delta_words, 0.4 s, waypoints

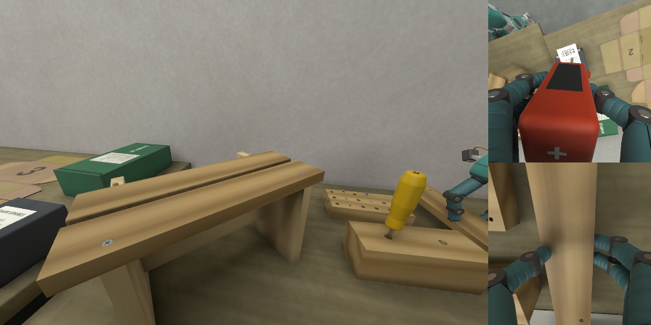R 478 246 294, -7 100 1, 98 7 -16, 44, tips 0 -29 143, 12 32 146, -12 32 146. L -446 -135 167, 4 100 -4, -83 5 55, 35, tips 0 23 143, 12 -28 147, -12 -28 147. Base. Head 0 22. Camera 1068, 0 38 93, 100 0 0

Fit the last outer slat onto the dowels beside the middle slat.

R left 1 up 97 ccw 14 close 15t500541479i500464487m500464487 L up 1 near 1 close 15t500457474i500540483m500540483 B500500500
